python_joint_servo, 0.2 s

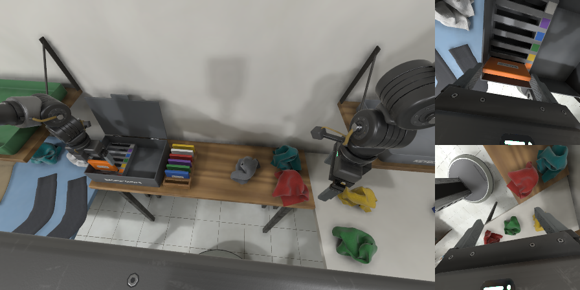R joints -58 146 41 137 -51 -1 112, 380 -270 302, 0 0 -100, 94 -34 0, 110. L joints 83 59 -122 82 -53 2 114, 467 530 111, 0 0 -100, 0 -100 0, 99. Torso joints 893. Base. Head 6 54. Camera 123 8 779, 58 6 -81, 10 -99 0
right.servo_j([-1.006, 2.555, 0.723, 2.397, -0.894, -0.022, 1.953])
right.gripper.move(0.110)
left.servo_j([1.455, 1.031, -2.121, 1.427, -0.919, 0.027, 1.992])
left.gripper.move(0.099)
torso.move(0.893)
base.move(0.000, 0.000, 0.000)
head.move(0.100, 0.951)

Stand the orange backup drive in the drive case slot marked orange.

left.servo_j([1.440, 1.025, -2.120, 1.415, -0.908, 0.028, 1.989])
left.gripper.move(0.088)
